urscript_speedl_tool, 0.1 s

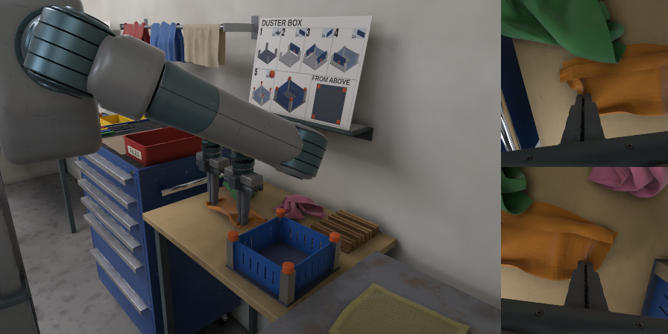R -19 563 1010, 0 100 0, 67 0 -74, 2. L -125 563 1150, 0 100 0, 67 0 -74, 2. Base. Camera 1428, 0 36 93, 100 -1 0

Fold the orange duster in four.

speedl(in_tool([0.012, -0.002, -0.054, 0.00, 0.00, 0.00]), a=5) # right
rq_move(252) # right
speedl(in_tool([0.002, -0.001, -0.054, 0.00, 0.00, 0.00]), a=5) # left
rq_move(253) # left
set_base([0.000, 0.000, 0.00])
